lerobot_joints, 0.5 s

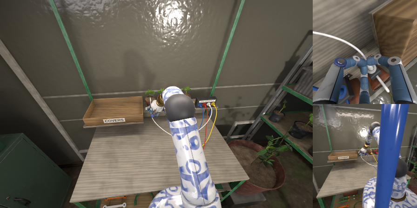R joints -12 41 -15 84 50 40 -66, 694 107 195, 41 36 -84, 71 45 54, 0, tips 0 -2 133, 10 7 133, -8 2 132. Torso joints 578. Base. Camera 21 142 795, 78 -8 -62, -10 -99 0
{"j1.pos": -11.9, "j2.pos": 40.8, "j3.pos": -15.1, "j4.pos": 83.5, "j5.pos": 49.9, "j6.pos": 40.0, "j7.pos": -65.9, "grip.pos": 0, "thumb_x.pos": 0.0, "thumb_y.pos": -2.4, "thumb_z.pos": 132.8, "index_x.pos": 9.5, "index_y.pos": 7.0, "index_z.pos": 132.6, "middle_x.pos": -8.2, "middle_y.pos": 2.4, "middle_z.pos": 132.1, "t1.pos": 578.0, "forward.pos": 0.0, "left.pos": 0.0, "turn_left.pos": 0.0}

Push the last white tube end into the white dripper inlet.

{"j1.pos": -11.4, "j2.pos": 42.3, "j3.pos": -15.2, "j4.pos": 81.3, "j5.pos": 49.8, "j6.pos": 40.4, "j7.pos": -65.1, "grip.pos": 19, "thumb_x.pos": 0.0, "thumb_y.pos": 21.7, "thumb_z.pos": 109.4, "index_x.pos": -18.5, "index_y.pos": -10.6, "index_z.pos": 100.7, "middle_x.pos": 18.5, "middle_y.pos": -10.2, "middle_z.pos": 101.4, "t1.pos": 577.9, "forward.pos": 0.1, "left.pos": 0.0, "turn_left.pos": 0.0}
